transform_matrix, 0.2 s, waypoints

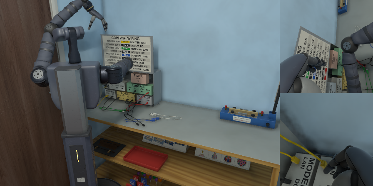R 710 -85 915, 46 -53 -71, 75 66 0, 15, tips 15 26 124, 15 68 125, 6 43 74, -10 40 66, -21 39 60. L 423 -93 1450, 15 16 -97, -13 98 14, 96, tips 15 12 123, 21 -106 124, 4 -106 125, -13 -107 122, -28 -104 102. Base. Camera -1350 -372 1599, 94 -1 -35, -2 -100 -3
right matrix: -0.466 0.753 0.465 0.710 0.533 0.658 -0.532 -0.085 -0.706 0.000 -0.708 0.915; gripper: 0.015; thumb: 0.015 0.026 0.124; index: 0.015 0.068 0.125; middle: 0.006 0.043 0.074; ring: -0.010 0.040 0.066; little: -0.021 0.039 0.060
left matrix: -0.980 -0.127 0.154 0.423 -0.101 0.981 0.164 -0.093 -0.172 0.145 -0.974 1.450; gripper: 0.096; thumb: 0.015 0.012 0.123; index: 0.021 -0.106 0.124; middle: 0.004 -0.106 0.125; ring: -0.013 -0.107 0.122; little: -0.028 -0.104 0.102
base: 0.000 0.000 0.000

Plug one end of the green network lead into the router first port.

right matrix: -0.273 0.922 0.274 0.645 0.649 0.386 -0.656 -0.127 -0.711 -0.001 -0.704 0.893; gripper: 0.016; thumb: 0.016 0.026 0.124; ring: -0.010 0.040 0.065
left matrix: -0.981 -0.123 0.151 0.424 -0.098 0.982 0.163 -0.094 -0.168 0.145 -0.975 1.450
base: 0.000 0.000 -0.001
